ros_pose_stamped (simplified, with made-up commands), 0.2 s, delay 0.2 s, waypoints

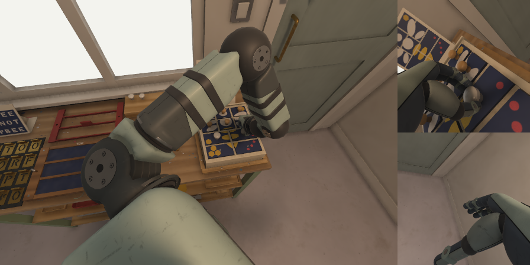R 430 -358 358, 0 0 -100, 100 0 0, 81, tips 13 -10 103, 18 89 104, 3 90 105, -11 90 102. L 509 195 104, 0 0 -100, -62 -79 0, 24, tips 13 -20 105, 20 -57 105, 5 -57 105, -8 -34 56. Base. Head 47 58. Camera 102 48 715, 36 38 -85, 73 -69 0
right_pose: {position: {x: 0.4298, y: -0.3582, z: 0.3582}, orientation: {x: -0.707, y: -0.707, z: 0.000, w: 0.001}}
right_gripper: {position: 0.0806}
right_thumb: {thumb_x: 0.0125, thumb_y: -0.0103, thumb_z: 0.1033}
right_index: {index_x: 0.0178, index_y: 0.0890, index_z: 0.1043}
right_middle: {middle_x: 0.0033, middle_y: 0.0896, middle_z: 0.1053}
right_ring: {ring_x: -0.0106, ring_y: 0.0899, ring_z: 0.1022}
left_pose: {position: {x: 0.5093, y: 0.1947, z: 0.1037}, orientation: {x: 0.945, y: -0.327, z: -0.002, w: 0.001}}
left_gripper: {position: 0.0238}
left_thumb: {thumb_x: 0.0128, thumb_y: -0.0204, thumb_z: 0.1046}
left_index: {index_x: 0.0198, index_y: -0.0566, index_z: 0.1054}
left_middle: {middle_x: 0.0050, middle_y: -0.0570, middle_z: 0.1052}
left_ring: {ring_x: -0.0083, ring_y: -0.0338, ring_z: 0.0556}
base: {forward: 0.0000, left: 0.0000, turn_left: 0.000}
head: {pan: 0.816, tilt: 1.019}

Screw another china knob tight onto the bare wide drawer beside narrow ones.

right_pose: {position: {x: 0.4295, y: -0.3571, z: 0.3587}, orientation: {x: -0.707, y: -0.707, z: 0.000, w: 0.001}}
left_pose: {position: {x: 0.5077, y: 0.1961, z: 0.1013}, orientation: {x: 0.738, y: -0.675, z: -0.002, w: 0.004}}
left_gripper: {position: 0.0063}
left_thumb: {thumb_x: 0.0151, thumb_y: -0.0476, thumb_z: 0.0942}
left_index: {index_x: 0.0178, index_y: -0.0429, index_z: 0.1010}
left_middle: {middle_x: 0.0043, middle_y: -0.0445, middle_z: 0.1005}
left_ring: {ring_x: -0.0083, ring_y: -0.0338, ring_z: 0.0513}
base: {forward: 0.0005, left: -0.0003, turn_left: 0.000}
head: {pan: 0.814, tilt: 1.018}
